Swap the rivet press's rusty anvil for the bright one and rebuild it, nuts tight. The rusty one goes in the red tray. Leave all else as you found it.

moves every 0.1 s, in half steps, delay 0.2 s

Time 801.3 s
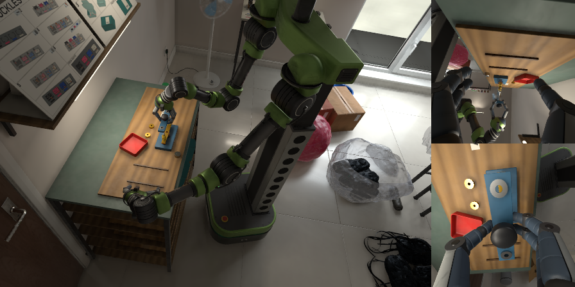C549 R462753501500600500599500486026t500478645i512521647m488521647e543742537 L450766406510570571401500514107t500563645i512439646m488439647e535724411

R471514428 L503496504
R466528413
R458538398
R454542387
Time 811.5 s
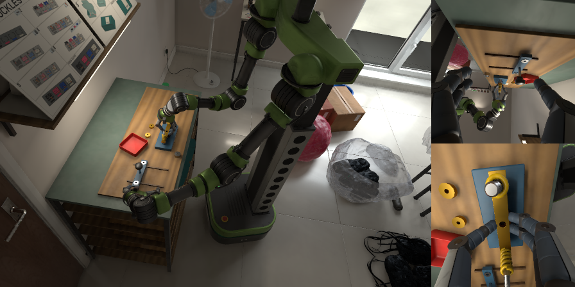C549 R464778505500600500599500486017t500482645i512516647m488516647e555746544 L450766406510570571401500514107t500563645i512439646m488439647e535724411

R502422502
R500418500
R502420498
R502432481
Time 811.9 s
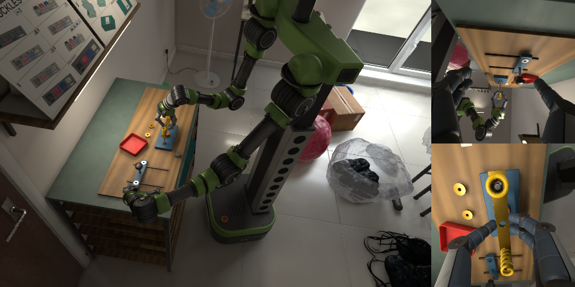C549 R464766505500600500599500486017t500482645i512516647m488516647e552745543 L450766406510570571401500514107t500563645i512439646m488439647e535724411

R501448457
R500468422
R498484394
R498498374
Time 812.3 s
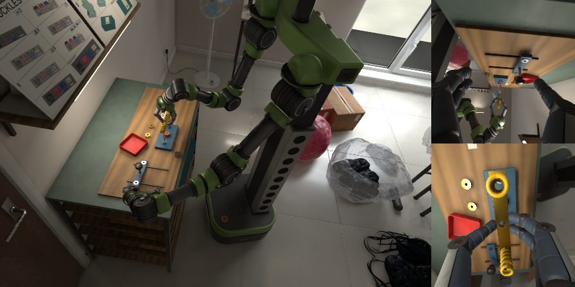C549 R464756501500600500599500486017t500482645i512516647m488516647e547743539 L450766406510570571401500514107t500563645i512439646m488439647e535724411

R499506365
R500518363
R501530367
R500550373
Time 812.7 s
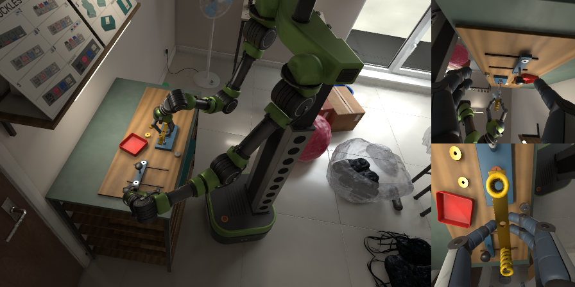C549 R463756480500600501599500486017t500482645i512516647m488516647e541740529 L450766406510570571401500514107t500563645i512439646m488439647e535724411

R502566381
R501578387498502500500
R500582392
R500584402
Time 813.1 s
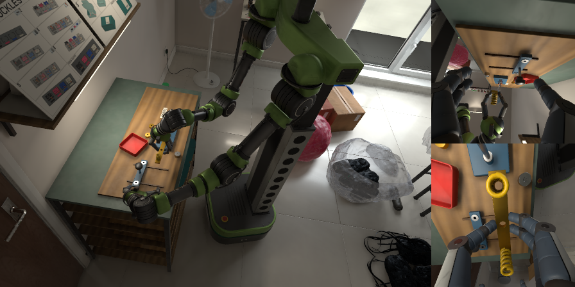C549 R463765458501600501599500486017t500482645i512516647m488516647e537734518 L450766406510570571401500514107t500563645i512439646m488439647e535724411

R501584416
R503576444
R502564471
R502550491
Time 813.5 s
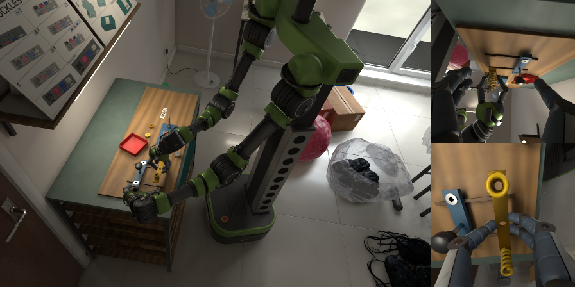C549 R463779442501600501599499485017t500482645i512516647m488516647e534728508 L450766406510570571401500514107t500563645i512439646m488439647e535724411

R500534500
R501520504
hold
hold
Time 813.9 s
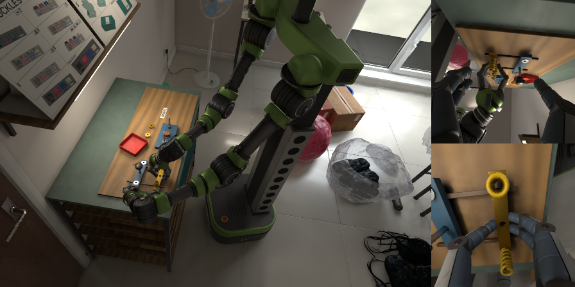C549 R463788439501600500599499485017t500482645i512516647m488516647e533726505 L450766406510570571401500514107t500563645i512439646m488439647e535725411

hold
hold
R502500502t500511496i500489496m500488496
Rt500504499i500496499m500496499
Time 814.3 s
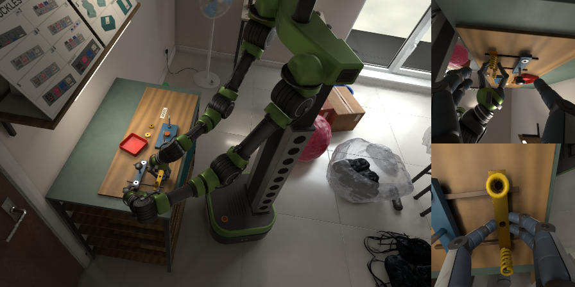C549 R463789439501600500599500485017t500482645i512516647m488516647e533726505 L450766406510570571401500514107t500563645i512439646m488439647e535724411

Rt500499500i500501500m500501500
R503498504t500498500i500502500m500502500
R503488504t500497500i500504500m500504500
R503474504t500497500i500504500m500504500
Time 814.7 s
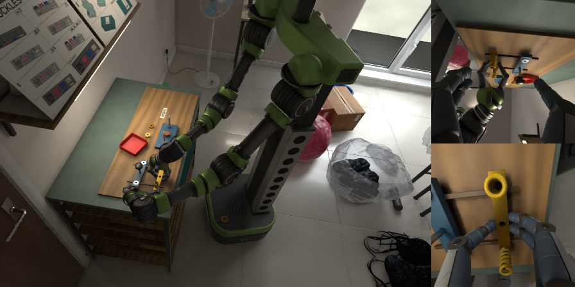C549 R463789439500600500599500485020t500480645i512517647m488517647e533726505 L450766406510570571401500514107t500563645i512439646m488439647e535724411

R502450508t500488500i500513500m500513500
R501432516t500483501i500517500m500517500
R502420538t500487500
R503420563
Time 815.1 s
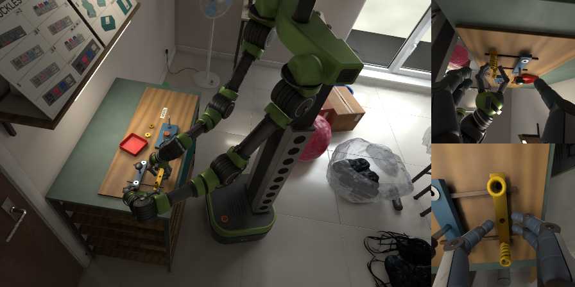C549 R463784439500600500599500485036t500472645i512525647m488525647e533726506 L450766406510570571401500514107t500563645i512439646m488439647e535724411

R505428591
R504434607
R504440620
R505444624
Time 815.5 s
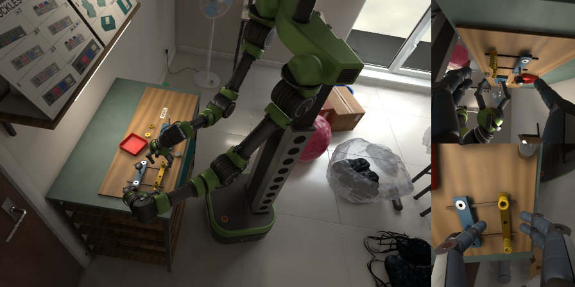C549 R463771450500600500599500485057t500462645i512536647m488536647e535730511 L450766406510570571401500514107t500563645i512439646m488439647e535724411

R505444624502498500500
R505446624
R505448622
R504456618
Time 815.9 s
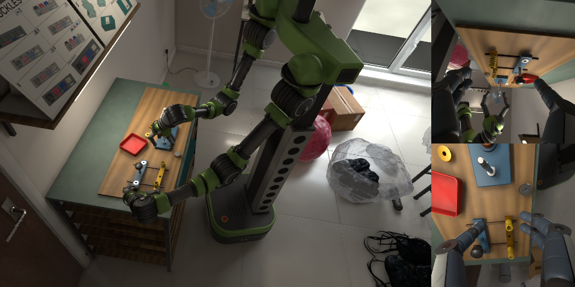C549 R463762470500600500599500486057t500462645i512536647m488536647e539737523 L450766406510570571401500514107t500563645i512439646m488439647e535724411

R504478605500500500500
R505506593
R505544583
R505572573
